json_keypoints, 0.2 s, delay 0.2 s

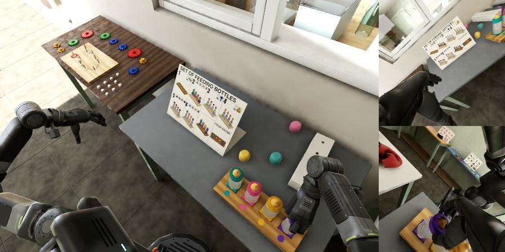R 381 -380 159, 0 0 -100, -100 10 0, 45, tips 16 16 124, 24 76 125, 6 75 125, -10 43 56, -22 42 51. L 330 433 293, 0 -1 -100, -94 34 0, 96, tips 15 12 123, 21 -106 124, 4 -106 125, -13 -107 122, -28 -104 102. Base. Camera 97 -199 974, 49 33 -81, 45 -89 -10
{"right": {"points": [381.4, -380.3, 278.7, 413.9, -383.3, 158.7, 349.1, -377.0, 158.7], "thumb": [15.9, 15.5, 124.1], "index": [23.7, 75.9, 125.0], "middle": [5.5, 75.4, 125.1], "ring": [-10.5, 42.9, 55.8], "little": [-22.1, 42.1, 50.6]}, "left": {"points": [329.6, 433.5, 413.5, 275.2, 452.4, 293.3, 384.4, 413.2, 293.7], "thumb": [15.1, 12.0, 123.1], "index": [21.1, -105.7, 124.2], "middle": [4.0, -106.2, 125.3], "ring": [-12.5, -106.9, 121.5], "little": [-28.1, -104.4, 102.2]}, "base": [0.0, 0.0, 0.000]}

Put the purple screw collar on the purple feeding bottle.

{"right": {"points": [381.7, -380.6, 268.9, 406.9, -382.8, 148.9, 356.6, -377.9, 148.9], "thumb": [17.9, 37.8, 119.2], "index": [22.6, 64.5, 123.1], "middle": [6.2, 64.4, 122.2], "ring": [-10.2, 42.3, 56.0], "little": [-21.7, 42.1, 50.5]}, "left": {"points": [329.8, 433.6, 413.5, 275.4, 452.5, 293.3, 384.5, 413.3, 293.6]}, "base": [0.2, 0.1, 0.000]}
